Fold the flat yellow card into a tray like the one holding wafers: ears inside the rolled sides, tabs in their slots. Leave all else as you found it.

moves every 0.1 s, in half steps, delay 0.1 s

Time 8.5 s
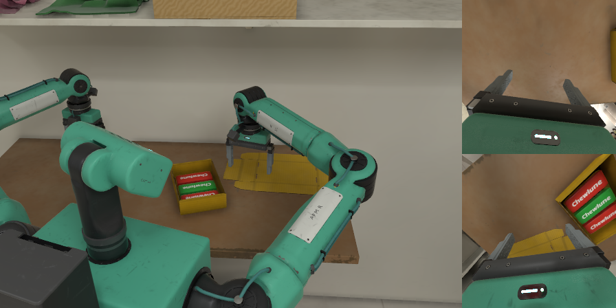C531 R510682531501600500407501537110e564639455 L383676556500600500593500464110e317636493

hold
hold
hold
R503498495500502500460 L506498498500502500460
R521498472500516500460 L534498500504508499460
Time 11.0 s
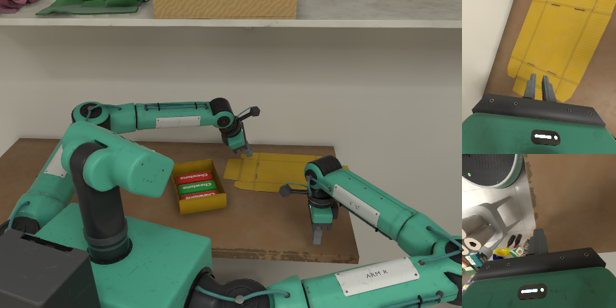C531 R554706476500600498505502600000e600652396 L520693573545582535505536407013e407642521

L627546519521532493500e623580479
L604538516516526494500e604570471
L571528511512518495500e579554473
L532510507507510496500e541528484
hold
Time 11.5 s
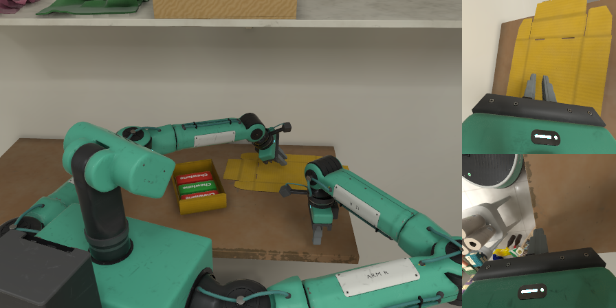C531 R554706476500600498504502600000e600652396 L544703576555577533488547412013e430655516

hold
hold
hold
hold
L496496498
R496496498 L495494497
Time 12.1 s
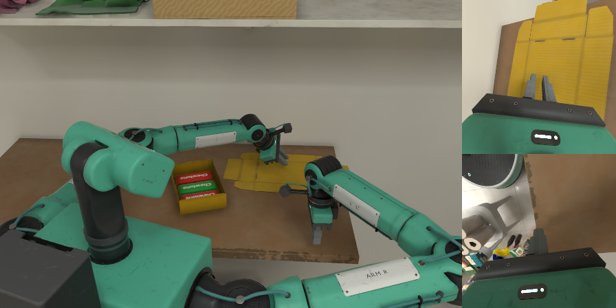C531 R554706476500600498504502600000e600652396 L544703576555576534488547413013e429655516

hold
hold
hold
L495522504500502500500
L495546507
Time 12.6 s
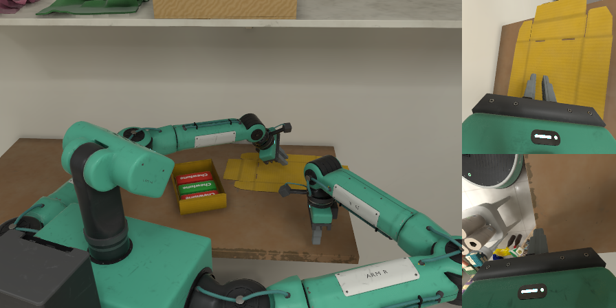C531 R553705476500600498504502600000e600652396 L543702576555576534488547413013e429656516

L495554507500502500500
L499540498
L502524477497500500500
L508522457491498502500
L520522421483498504500e511498494
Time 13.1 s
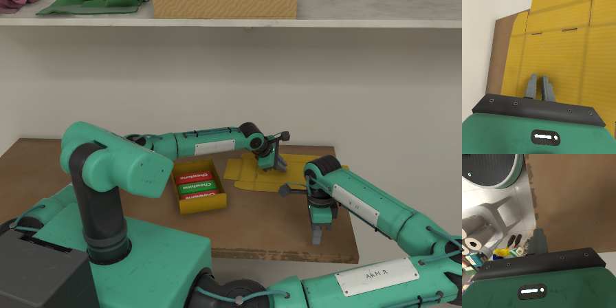C531 R553705476500600498504502600000e600652396 L543710577556576533488547413010e429660517

L529524388475498505500e514492491
L532524372473498504500e519494492
L529524372473498504500e516496492
L522524378474498506500
L514526379473498505500
